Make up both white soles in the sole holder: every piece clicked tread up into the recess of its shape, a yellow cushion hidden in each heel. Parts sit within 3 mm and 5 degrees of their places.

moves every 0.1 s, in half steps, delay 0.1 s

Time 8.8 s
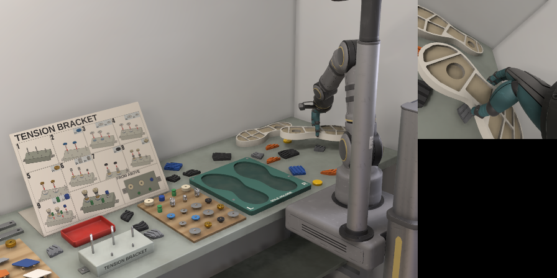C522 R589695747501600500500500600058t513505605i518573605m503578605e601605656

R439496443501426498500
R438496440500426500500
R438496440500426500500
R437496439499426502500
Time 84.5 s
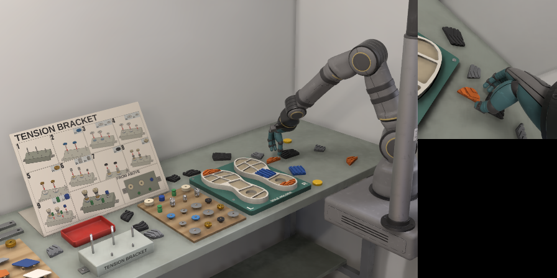C522 R551704723500600500463500593034t513516605i518563606m503563606e608607659

R494530499
hold
hold
Rm500501500
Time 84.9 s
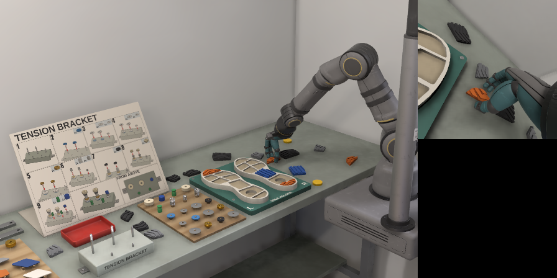C522 R549710722500600500463500593034t513516605i518563606m503563606e603610659

hold
hold
R502498501t500505500i500493500m500495500
R502496501
Rt500505500i500493500m500494500
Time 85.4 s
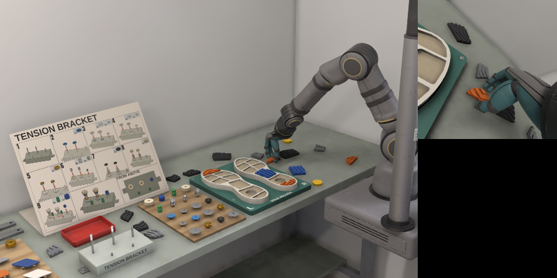C522 R549710722499600500463500593030t513518605i518560606m503561606e603610659

Rt500505500i500493500m500494500
Rt500505500i500493500m500494500
Rt500500499i500496500m500494500
Ri500498499m500494500
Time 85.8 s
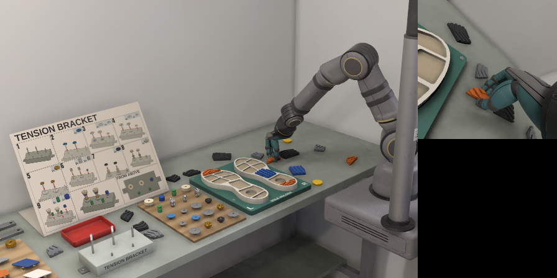C522 R549709722500600500463500593020t513522605i518554607m503554606e603610659

Rt500503499i500495498m500499499
Rt500509499i500493498m500500499
Rt501513498i500492498m500499499
Rt501515497i499491498m500497499
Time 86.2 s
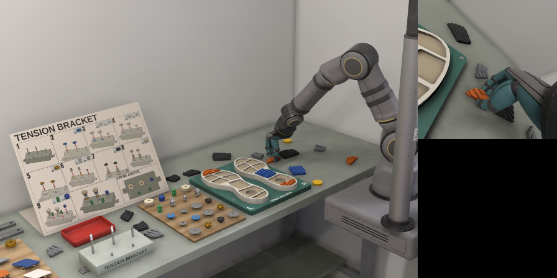C522 R549709722500600500463500593019t512521605i518552606m503552605e603610659

Rt502513497i499490497
hold
hold
R500478500500498500500
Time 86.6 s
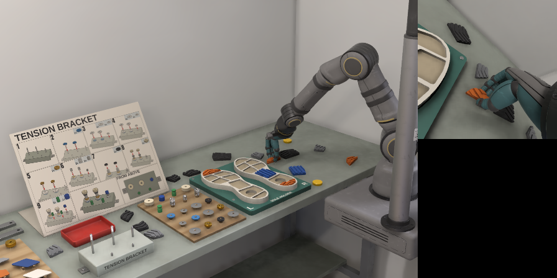C522 R549709722500600500463500593017t513522605i518552606m503552605e603610659

R498458495500492500500
R496442478500470500500
R493442456500446500500
R489452441500428500500
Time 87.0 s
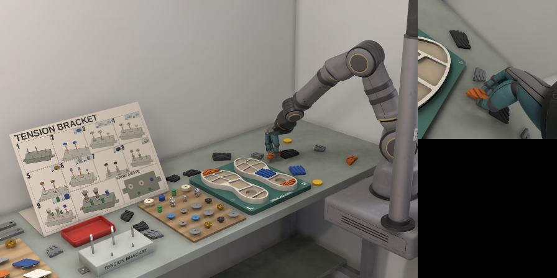C522 R548704720500600500456500590017t513522605i518552606m503552605e607608659

R488462436500422500500
R486472435500420500500
R485478436500420500500
R485482436500420500500
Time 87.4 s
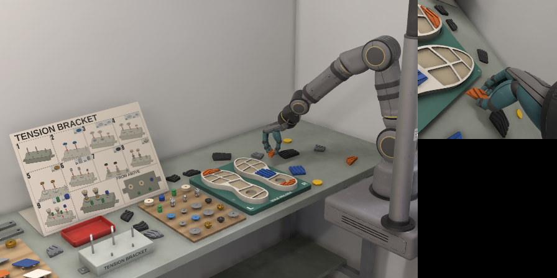C522 R547698710500600499424501565017t513522605i518552606m503552605e618604659

R483484431500414500500
R480484425499406502500
R479484418498400504500e531508545
R478484415498396504500
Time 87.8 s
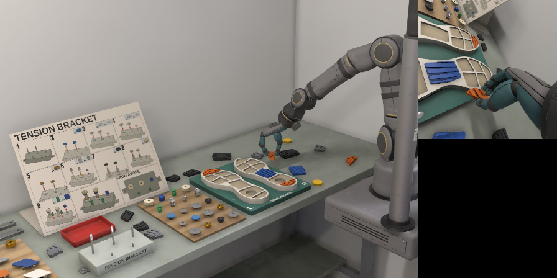C522 R545696700502600500403501525017t513522605i518552606m503552605e624604661

R478486415498396504500
R481488414498396504500
R480490416497396501500
R481492414497396501500
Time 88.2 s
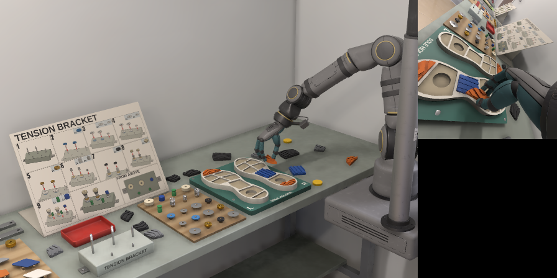C522 R541694686500600501404500471017t513522605i518552606m503552605e627606670

R482496415498396499500
R482498415500398500500
R481500417500398500500
R481500417500398500500
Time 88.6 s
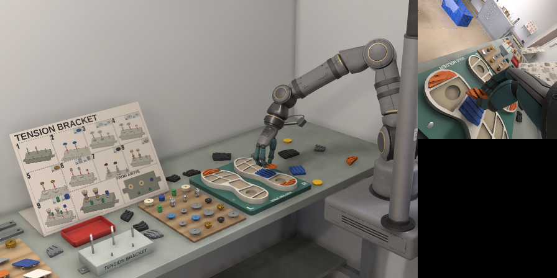C522 R538693673500600501435500424017t513522605i518552606m503552605e624611680

R481502417498398499500
R482504415498398499500
R482506415500398500500
R482508415500398500500
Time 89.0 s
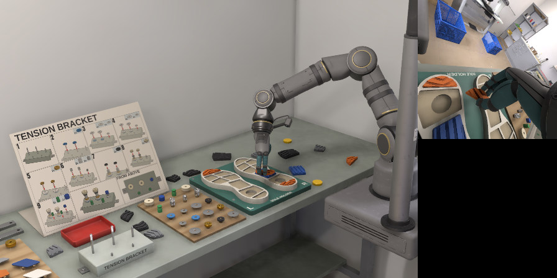C522 R535693659500600500484500401017t513522605i518552606m503552605e612619687

R482512419500402500500
R484516425500408500500
R487522437500424500500
R489526450500440500500
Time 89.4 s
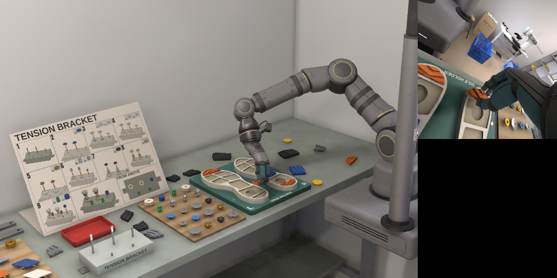C522 R533695647500600500536500407017t513522605i518552606m503552605e597628685

R494522468500462500500
hold
hold
R503500499
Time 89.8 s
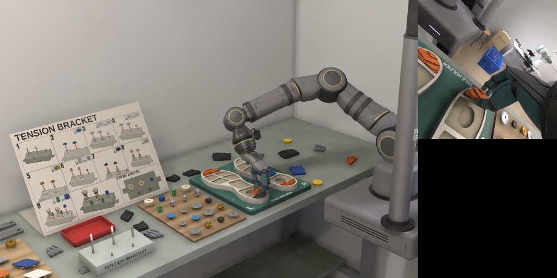C522 R531699642500600500555500417017t513522605i518552606m503552605e588633681

hold
hold
hold
R502498501500498500500
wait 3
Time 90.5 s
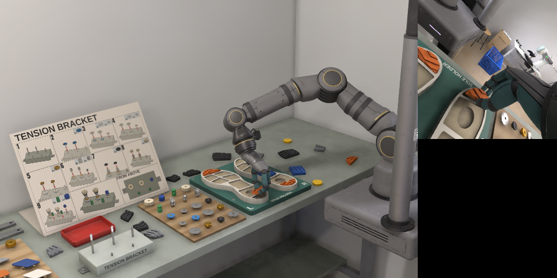C522 R532699641500600500556500417017t513522605i518552606m503552605e588633681

R502510501498498499500
R502518501497496496500
R502520501
R502514501499496497500
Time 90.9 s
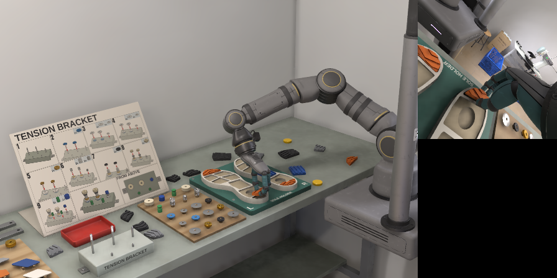C522 R532700641501600499557499418017t513522605i518552606m503552605e587634681

hold
hold
hold
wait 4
Rt501506499i499495499m500498500
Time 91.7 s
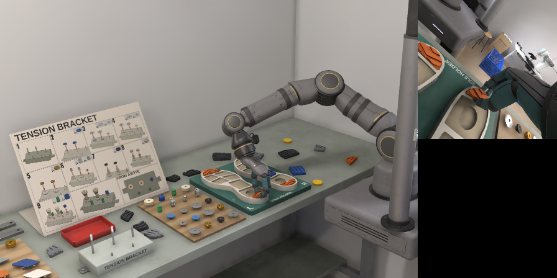C522 R532702641502600499558498419017t513522605i518552606m503552605e586636681

Rt499500500i500499500m500499500
Rt500499500i500501500m500501500
Rt500499500i500501500m500502500
Rt500498500i500502500m500503500
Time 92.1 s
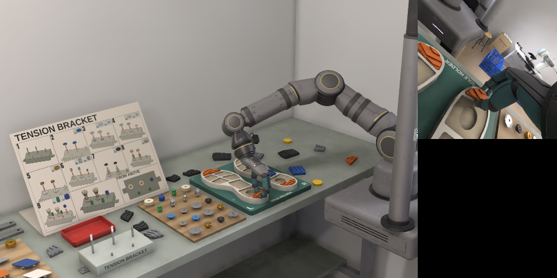C522 R532702641502600499558498419020t512520605i518554606m503552606e586636681

Rt500498500i500503500m500503500
Rt500496499i500504499m500504499
Rt500498499i500505499m500504499
Rt500501500i500503499m500503500
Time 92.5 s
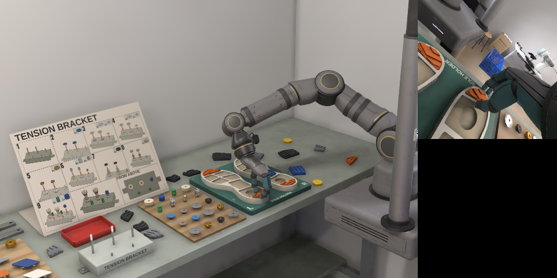C522 R532702641502600499558498419027t512517605i518557606m503556605e586636681

hold
R502492501506500505500t500503500m501501500
R503478499515500514500i500499500
R503470504521500517500
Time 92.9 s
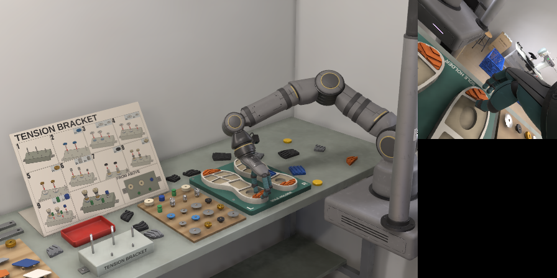C522 R532702641501600500558500419027t512519605i518559605m503559605e586635681

R501470512521500517500
R495480524514500512500
R489490535
R490504533
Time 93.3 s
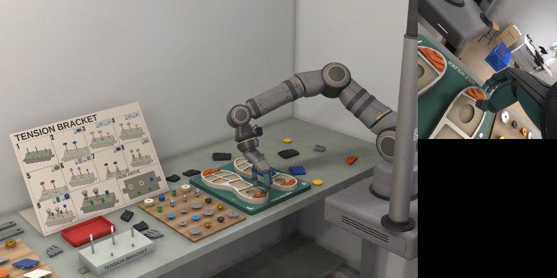C522 R531698643492599510558513419026t512520604i518558605m504559605e590629679

R495518524
R498528513
R500530504
R500526500
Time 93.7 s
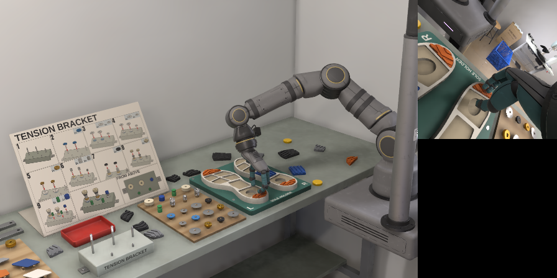C522 R530700647492599511558514419026t512520604i518558605m504559605e590630680

R499524502
R498522504502500501500i500503501
R497518505m500501501
R496510507i499505502m499502502
R496496507i499506502m499503502
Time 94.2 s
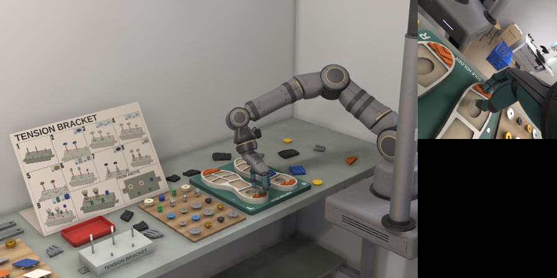C522 R531701646492599510558513419023t512520604i518555604m504557604e589631680

R496490507i499507502
R497490505i500506502
Ri500505501m500501501
hold
